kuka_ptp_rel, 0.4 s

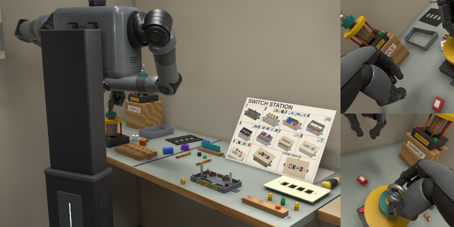R joints 43 1 -71 79 11 -62 84, 485 244 184, -12 32 -94, 98 18 -6, 7, tips 16 29 123, 25 62 125, 6 45 63, -14 42 56. L joints 48 83 -69 88 119 -35 -45, 578 404 218, 0 -1 -100, -74 67 -1, 17, tips 16 -30 123, 25 -64 125, 6 -63 124, -13 -40 66. Torso joints 895. Base. Camera -1151 -834 581, 89 41 -21, 42 -91 -1

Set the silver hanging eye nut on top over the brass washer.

R: PTP_REL {A1 -0.05, A2 0.07, A3 -0.01, A4 0.15, A5 -0.05, A6 -0.05, A7 0.02}
R: GRIP(11.1)
R: SET_thumb({thumb_x -3.3, thumb_y -15.6, thumb_z 3.1})
R: SET_index({index_x 1.1, index_y 15.6, index_z 3.9})
L: PTP_REL {A1 0.01, A2 0.10, A3 -0.03, A4 0.18, A5 -0.06, A6 0.07, A7 0.11}
L: GRIP(17.1)
